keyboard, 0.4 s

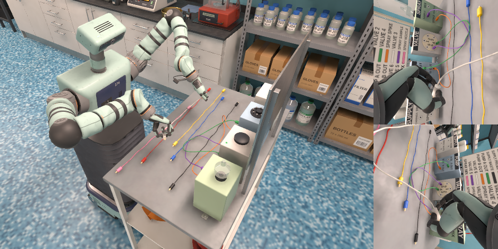R -82 728 693, 10 87 -48, 98 1 21, 2, tips 15 30 89, 15 51 91, 5 38 53. L 102 727 970, 43 88 23, -45 -1 89, 3, tips 15 -27 91, 16 -49 91, 5 -38 53. Base. Camera 864, 1 68 73, 100 -1 0

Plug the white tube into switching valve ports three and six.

R> a2 s3 x2 L> a3 r1 s3 x3 B 8 30 0.0
